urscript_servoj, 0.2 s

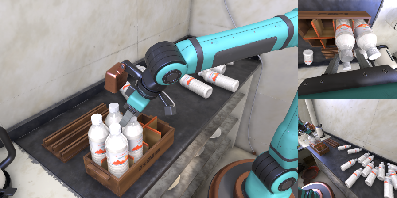R joints -41 -8 107 -21 61 48, 555 335 222, 48 0 -88, 0 100 0, 50. Camera 265 850 676, 33 -76 -55, -91 -41 1
servoj([-0.7139, -0.1423, 1.8599, -0.3692, 1.0588, 0.8374])
rq_move(139)

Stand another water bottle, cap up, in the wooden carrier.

servoj([-0.7149, -0.1427, 1.8595, -0.3690, 1.0611, 0.8377])
